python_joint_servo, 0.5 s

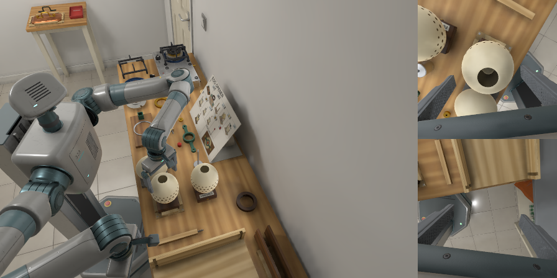R joints -6 118 23 121 -58 88 -142, 409 -429 324, 0 0 -100, 0 -100 0, 128. L joints 102 10 -85 115 103 -91 -112, 431 -55 216, 0 0 -100, -61 -79 0, 128. Torso joints 677. Base. Camera 619 -641 1166, 0 65 -76, 100 2 2
right.servo_j([-0.103, 2.061, 0.394, 2.118, -1.017, 1.533, -2.481])
right.gripper.move(0.128)
left.servo_j([1.780, 0.169, -1.491, 2.007, 1.802, -1.587, -1.951])
left.gripper.move(0.128)
torso.move(0.677)
base.move(0.000, 0.000, 0.000)

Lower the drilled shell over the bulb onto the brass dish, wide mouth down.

right.servo_j([-0.104, 2.061, 0.395, 2.117, -1.016, 1.533, -2.481])
left.servo_j([1.905, 0.232, -1.361, 1.956, 1.982, -1.701, -2.012])
